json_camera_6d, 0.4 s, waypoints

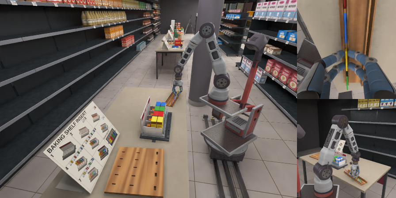R 284 -56 1512, 3 87 49, -91 -18 38, 5, tips 18 -12 147, 18 10 147, -18 10 147, -18 -10 147. Base. Camera 747, -4 -87 -49
{"arm": {"position": [0.284, -0.056, 1.512], "rotation": [-0.419, 0.454, -0.786, -0.908, -0.180, 0.379], "gripper": 0.005, "thumb": [0.018, -0.012, 0.147], "index": [0.018, 0.010, 0.147], "middle": [-0.018, 0.010, 0.147], "ring": [-0.018, -0.010, 0.147]}, "base": [0.000, 0.000, 0.000]}

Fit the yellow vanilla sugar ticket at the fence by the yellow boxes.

{"arm": {"position": [0.284, -0.066, 1.506], "rotation": [-0.419, 0.454, -0.786, -0.908, -0.180, 0.379], "gripper": 0.000, "thumb": [0.018, -0.006, 0.145], "index": [0.018, 0.002, 0.145], "middle": [-0.018, 0.003, 0.144], "ring": [-0.018, -0.003, 0.144]}, "base": [0.000, 0.000, 0.000]}
